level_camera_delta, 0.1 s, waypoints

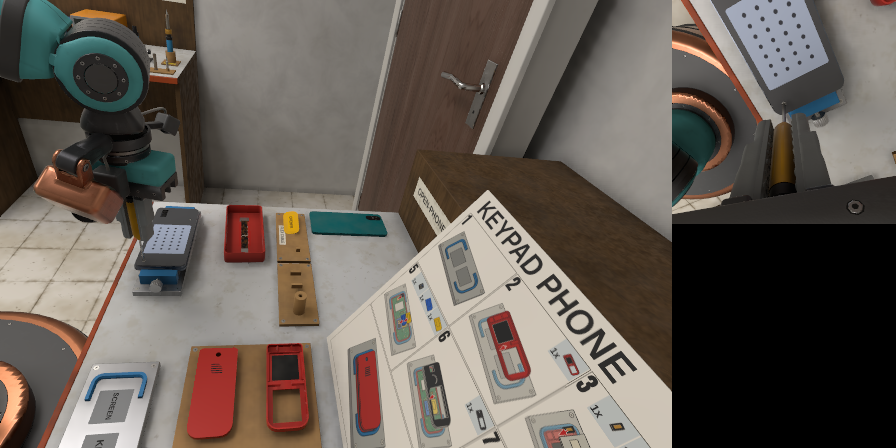R -233 355 431, 0 100 0, 100 0 -9, 14. Camera 450, 9 57 82, 99 -15 0

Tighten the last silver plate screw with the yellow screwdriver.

R500502500500531500486
